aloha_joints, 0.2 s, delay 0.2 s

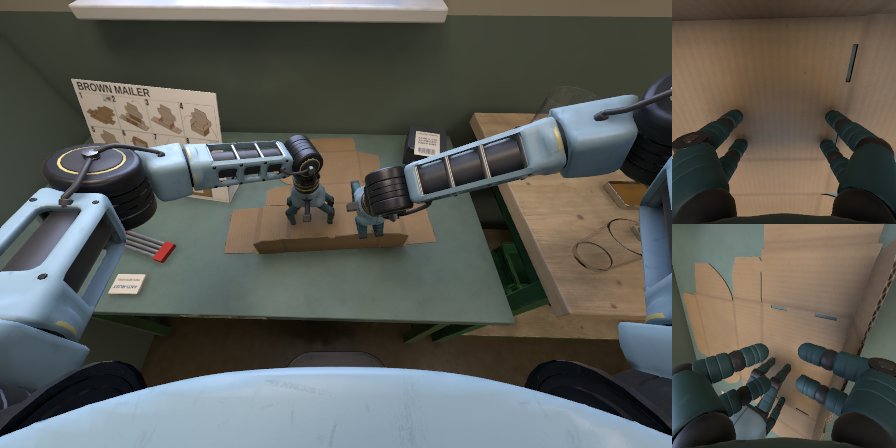R joints 107 27 -125 117 -121 57 93, 473 -68 89, 47 7 -88, -87 -14 -47, 24, tips 19 -21 109, 19 20 109, -19 19 110, -19 -21 109. L joints 82 20 -104 78 -96 71 152, 511 68 17, 4 0 -100, -3 100 0, 85, tips 19 51 131, 19 -51 131, -19 -50 131, -19 50 131. Torso joints 692. Base. Head 0 57. Camera 121 -1 578, 54 0 -84, 0 -100 0
[1.428, 0.344, -1.824, 1.360, -1.680, 1.231, 2.658, 0.76, 0.019, 0.051, 0.131, 0.019, -0.051, 0.131, -0.019, -0.050, 0.131, -0.019, 0.050, 0.131, 1.867, 0.479, -2.186, 2.050, -2.120, 0.989, 1.630, 0.22, 0.019, -0.021, 0.109, 0.019, 0.020, 0.109, -0.019, 0.019, 0.110, -0.019, -0.021, 0.109, 0.692, 0.000, 0.000, 0.000, -0.001, 0.998]

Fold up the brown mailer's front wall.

[1.424, 0.344, -1.828, 1.358, -1.689, 1.220, 2.669, 0.72, 0.019, 0.049, 0.132, 0.019, -0.048, 0.133, -0.019, -0.050, 0.131, -0.019, 0.050, 0.131, 1.919, 0.673, -2.215, 2.012, -1.952, 0.774, 1.010, 0.22, 0.019, -0.020, 0.109, 0.019, 0.020, 0.109, -0.019, 0.020, 0.110, -0.019, -0.021, 0.109, 0.692, 0.000, 0.000, 0.000, 0.000, 0.998]
